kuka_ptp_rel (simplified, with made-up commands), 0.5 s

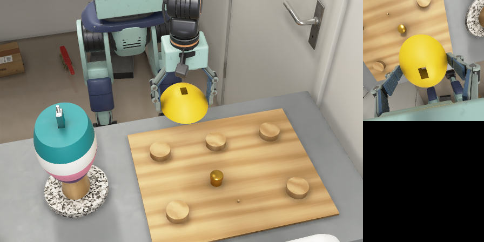R joints -40 45 -52 92 39 63 -20, 560 48 207, -1 0 -100, -5 -100 0, 113. Torso joints 429. Base. Camera 1441 -178 1065, -68 17 -71, 24 97 0

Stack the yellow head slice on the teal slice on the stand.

PTP_REL {A1 8.38, A2 -3.43, A3 -3.77, A4 -7.84, A5 -3.77, A6 9.79, A7 -4.03}
GRIP(103.7)
